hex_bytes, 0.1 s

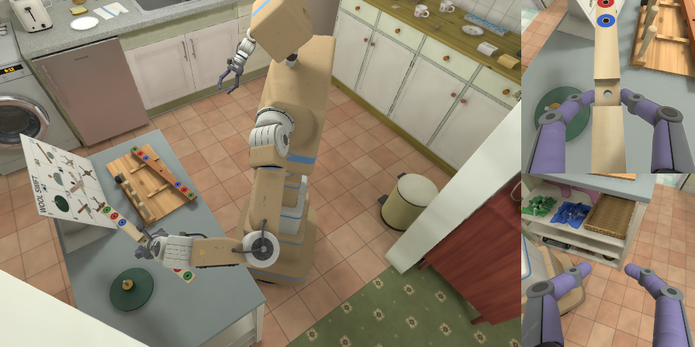R -173 970 1276, -50 65 -58, -76 0 65, 41, tips 0 -29 146, 0 28 147. L -364 930 417, -56 72 41, 58 -1 81, 25, tips 0 20 145, 0 -21 146. Base. Camera 1100, 1 80 60, 100 -1 0

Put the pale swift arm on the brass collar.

800800800800800800ABE8008008008008008007D46E5827879804790EC0800800800800800800800800800
